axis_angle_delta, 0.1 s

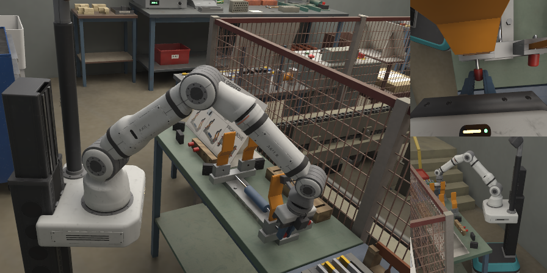R 598 -177 897, -9 20 -98, 92 39 0, 16. Base. Camera 236 -1028 1657, 10 88 -46, 99 -7 9

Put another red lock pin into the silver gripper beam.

position: -0.2 0.6 0.0; rotation: 0.32 0.60 0.73 0.1; gripper: 0.0
base: 0.0 0.0 0.0
